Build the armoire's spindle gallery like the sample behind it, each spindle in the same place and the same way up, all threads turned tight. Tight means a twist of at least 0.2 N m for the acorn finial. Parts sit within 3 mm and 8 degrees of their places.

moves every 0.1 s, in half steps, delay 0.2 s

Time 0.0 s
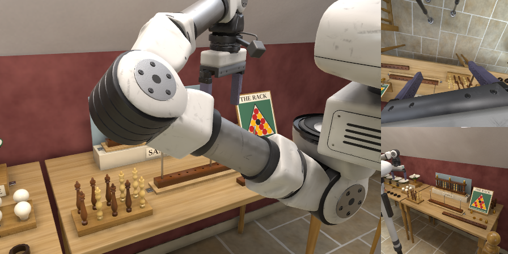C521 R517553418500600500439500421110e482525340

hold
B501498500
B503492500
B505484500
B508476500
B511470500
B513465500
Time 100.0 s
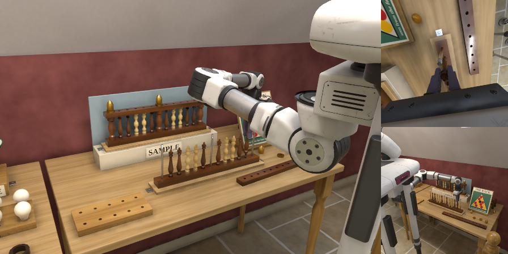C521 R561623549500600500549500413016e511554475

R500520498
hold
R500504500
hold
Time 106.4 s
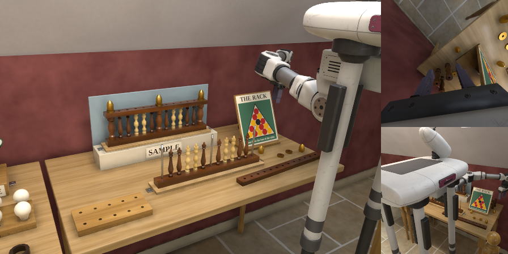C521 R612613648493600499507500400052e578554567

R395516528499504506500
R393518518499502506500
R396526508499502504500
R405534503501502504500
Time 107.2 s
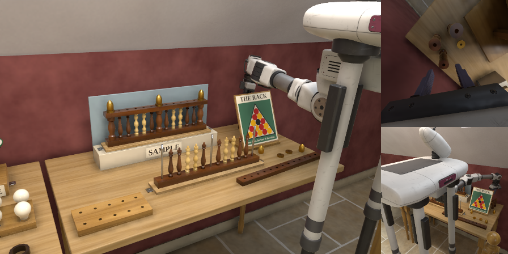C521 R575624656487599500503500400052e575562567

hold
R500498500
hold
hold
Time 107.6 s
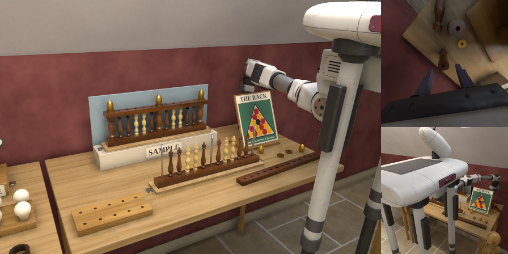C521 R574626657486599500503501400052e575563567

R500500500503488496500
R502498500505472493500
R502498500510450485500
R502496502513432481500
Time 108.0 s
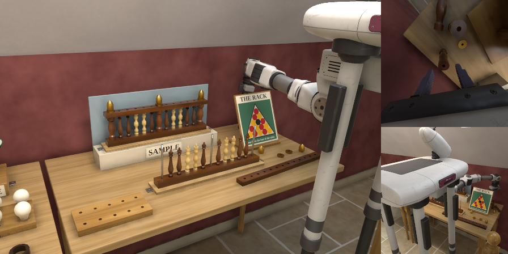C521 R574626657488599500509502400052e574563566

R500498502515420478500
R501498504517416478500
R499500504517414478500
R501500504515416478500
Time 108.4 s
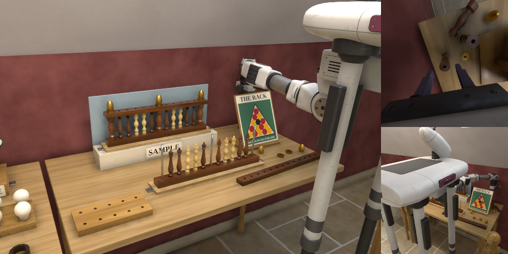C521 R574625657500600506554505416052e569564564

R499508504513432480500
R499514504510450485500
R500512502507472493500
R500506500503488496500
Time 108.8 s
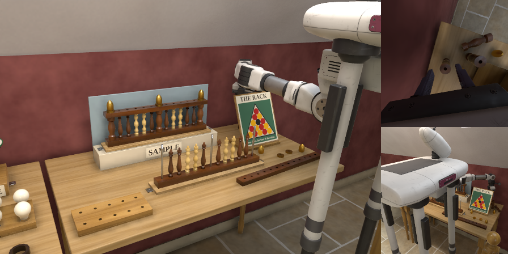C521 R574626658508598518589501455052e560564558

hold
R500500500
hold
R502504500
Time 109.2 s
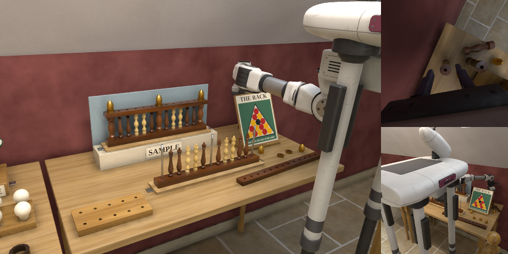C521 R574627658509598520593499463052e558565556

R502516500
R500530500
R500540500
R500542500
R502538500
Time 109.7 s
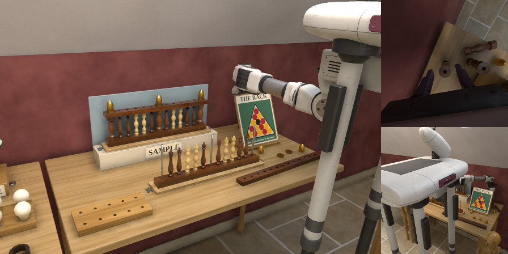C521 R574631658509598520593499463052e558566557

R500530500
hold
hold
R500500500500500500460
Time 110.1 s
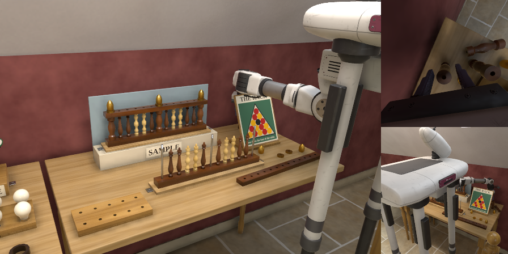C521 R574638658509598520593499463052e558570557

R500500500500500500460
R500500500500500500460
hold
R500500500500500500460
hold
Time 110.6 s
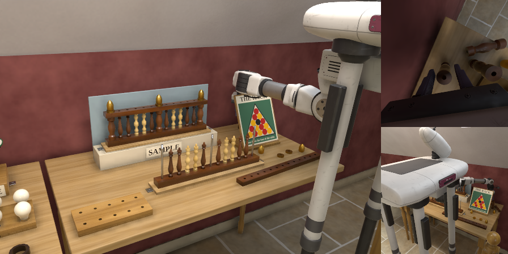C521 R574638658509598520593499463040e558570557

R500498500
R500484500
R500462500
R500428500
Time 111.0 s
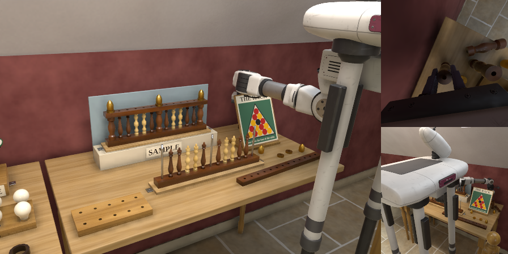C521 R574638658509598520593499463029e558570557

R498402498
R493388491
R490386485
R480390471
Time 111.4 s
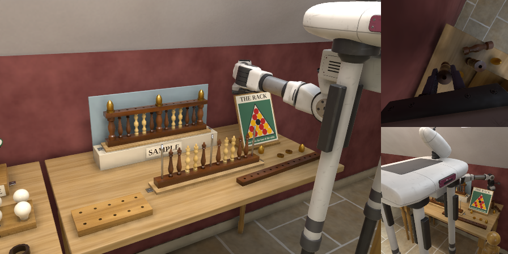C521 R574623658509598520593500463029e557564556

R473396458500502500500
R462412440
R455426427500504500500
R445446416498504500500
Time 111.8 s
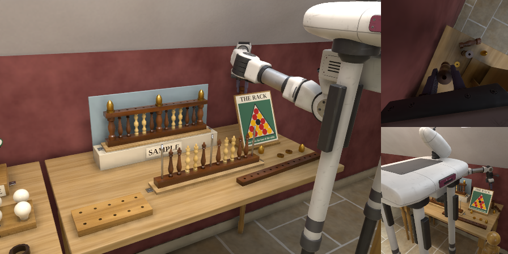C521 R570601651509597521592500462029e553552551

R441460409498504500500
R440476405498504498500
R439488401500504498500
R439496399500504498500
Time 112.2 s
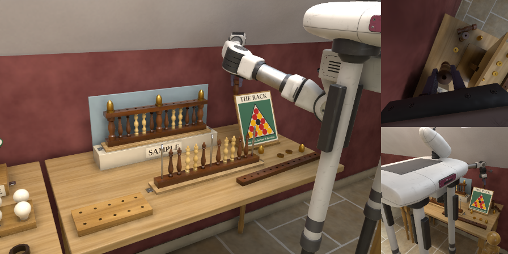C521 R559590634508598520591501459029e541545536

R437498401498504500500
R439498401498506500500
R439500401
R439500401500504500500
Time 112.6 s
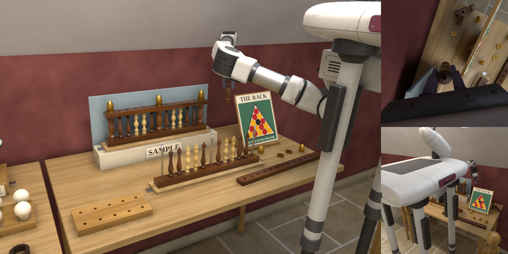C521 R546589614509598520590500457029e531543515

R437500401500504500500
R439498401498504498500e489502402
R439498401498504498500
R439498401500504500500
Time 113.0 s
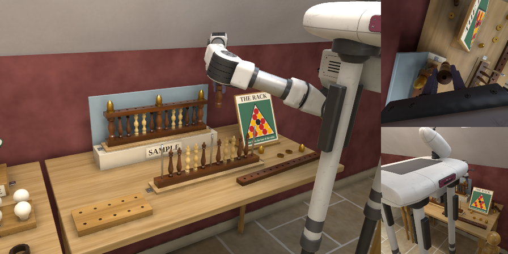C521 R533589594510597520589501454029e525544495

R439498401500504500500
R439498401498506500500
R439498401
R439500401500504500500
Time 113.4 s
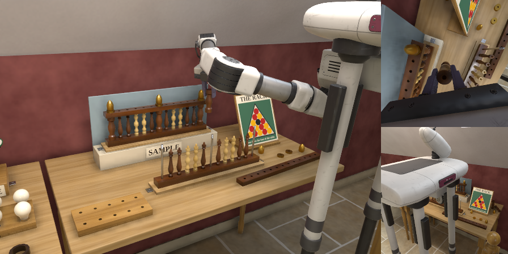C521 R521589574511597520587500452029e525545476

R439500401500504500500
R439500401500504500500
R438498403498504500500
R437498401498504500500
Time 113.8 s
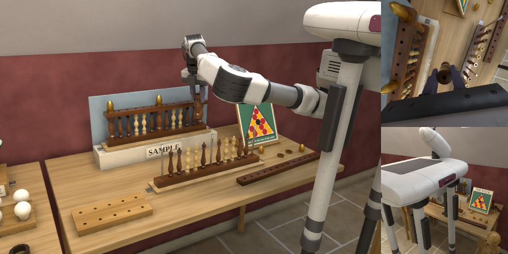C521 R508589554511597519586500449029e527548459

R437498401500504500500
R439500401500504500500
R439500401500504500500
R439500401498504500500
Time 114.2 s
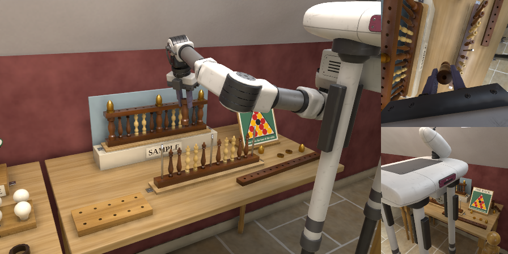C521 R495588534512597519584500446029e531551447

R439502401498504502500
R439506401498504502500
R440510405500504500500
R452514421500504500500
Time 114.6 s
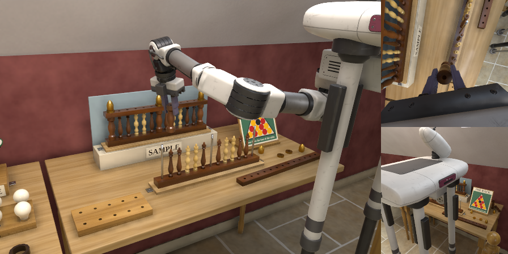C521 R483588514512598518583500444029e535553440

R465518445
R482514471
R493506489
hold
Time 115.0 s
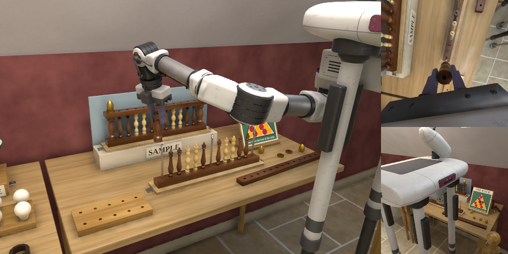C521 R474591500513598518581500442029e536555436

hold
R509504507
R516508514
R522510517
R520508517
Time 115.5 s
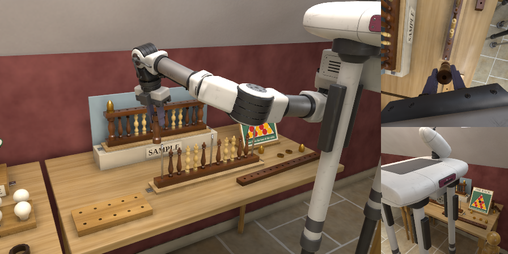C521 R474592500512598518581500442029e536556436

R513508512
R505508505
R500510500
R500512500
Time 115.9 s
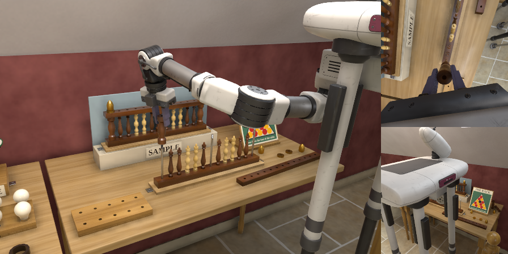C521 R477594503512598518581500442029e537557435

R500516500
R500518500500504500500
R500516500500516500500
R500514500500532500500
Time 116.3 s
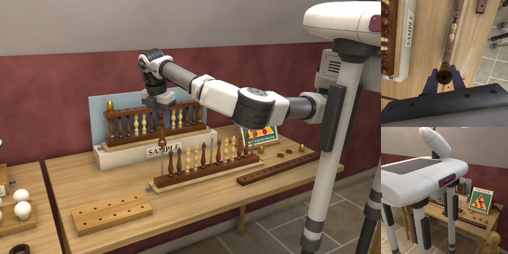C521 R478596503512598518581500442029e537558434

R502512498500540500500
R502510498500542500500
R500506498500542500500e494494511
R500504498500540500500e496476512
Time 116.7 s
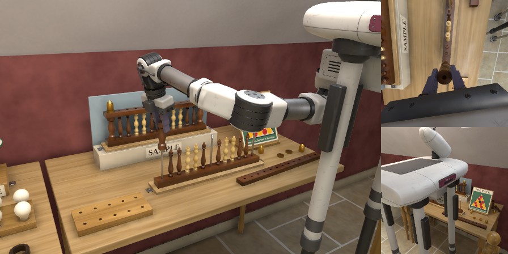C521 R478599503515598515570500428029e536560436

R500502498500526500500
hold
hold
R500500500
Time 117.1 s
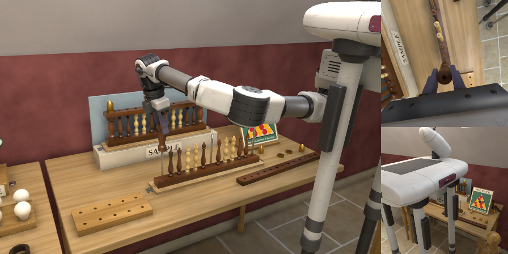C521 R478600503518598511549501413029e535557438

hold
R500510500
R500528500
R502548500
R502564500
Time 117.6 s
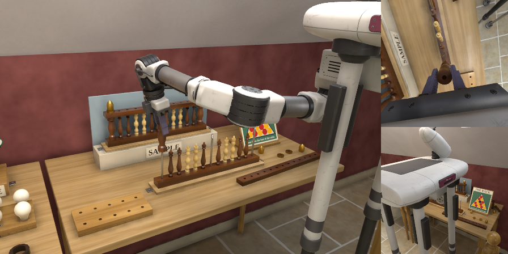C521 R478602503519598511549501413029e535557438

R502572500
R500576500
R500574500
R502572500
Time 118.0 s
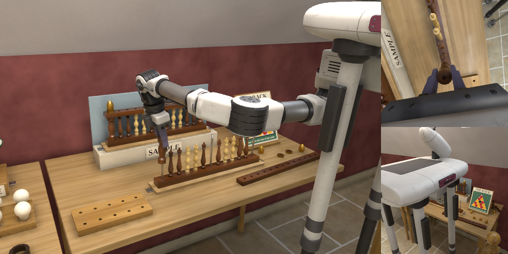C521 R478614503518598511549501413029e535563437

R502560500
R502544498
R502524498
R502510498
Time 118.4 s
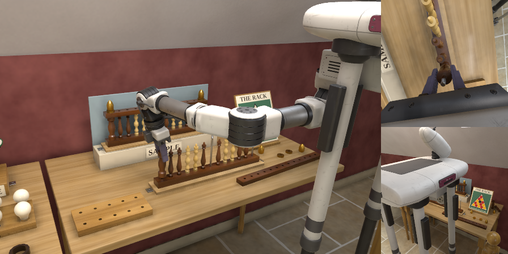C521 R477628503519598511549501413029e535570436

hold
hold
R502502498500500500523
hold
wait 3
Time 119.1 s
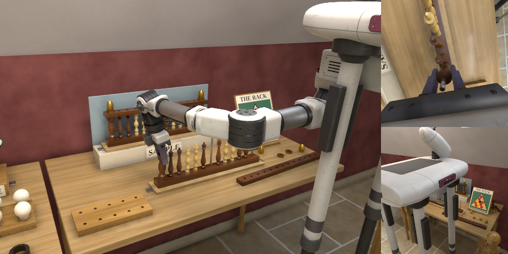C521 R477630503518598511549501413029e535572436

hold
R500488502
R500470500
R500450500
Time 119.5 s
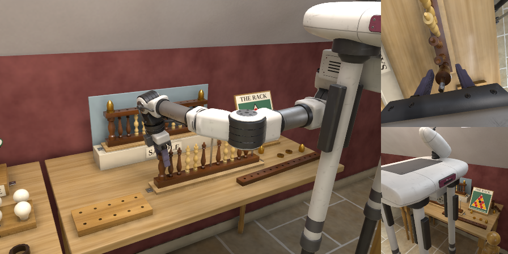C521 R478630502519598511549501413052e535572436

R500436500
R500430502
R500428502
R514432518498496500500
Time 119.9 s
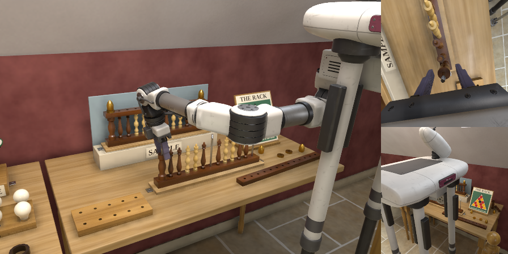C521 R478621502518598511549501413052e535568436

R534438545496488501500
R555450570496484501500
R564462583496482503500e496462516
R569472588496480503500
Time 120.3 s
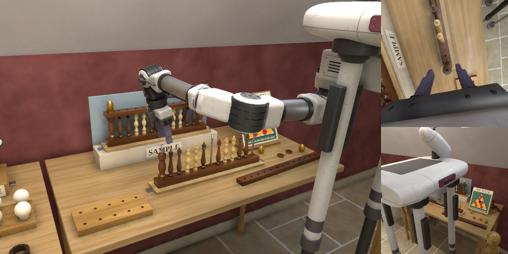C521 R481608506518598510552500414052e535560437

R571478588494478503500
R571482588494478501500
R569484590496478501500
R571486590496480501500
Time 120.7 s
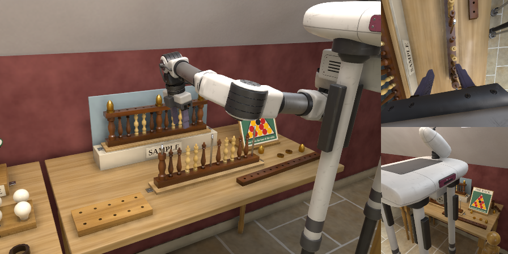C521 R495601523514599509563498422052e534553441

R571486590496480503500
R571486588494480503500
R569486588496478503500
R571488588496478501500
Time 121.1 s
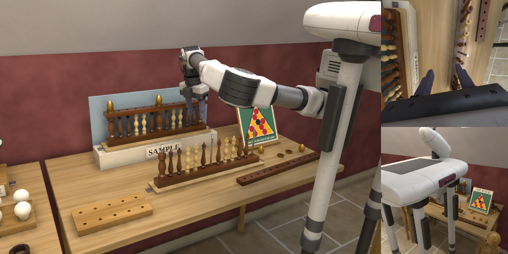C521 R509598541511599507574496432052e530548451

R571486588496478501500
R571486590494480501500
R569486590494480503500e490492593
R571488588496478503500e491502598
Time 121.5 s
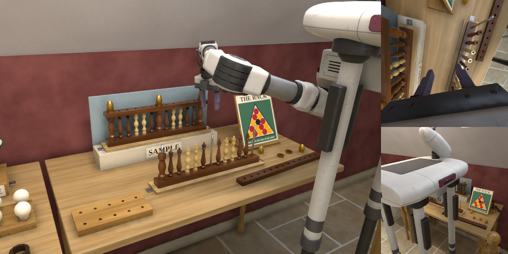C521 R524596559509600504583495445052e527541466

R571488588496478503500e501490599
R571484588496478503500e511480602
R571486590494480503500e510502608
R571488588494480503500e514510609
